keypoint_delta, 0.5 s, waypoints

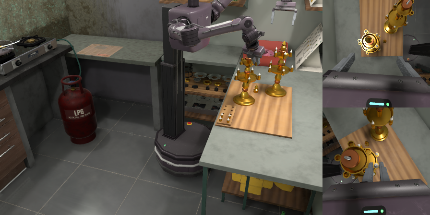R 519 679 1606, 36 87 35, 70 0 -71, 15. L 724 527 1845, -16 93 -32, -90 0 44, 110. Base. Camera 1763, -2 51 86, 100 4 0

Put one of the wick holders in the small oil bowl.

R518470571496500499479500525 L500500501 B500500500
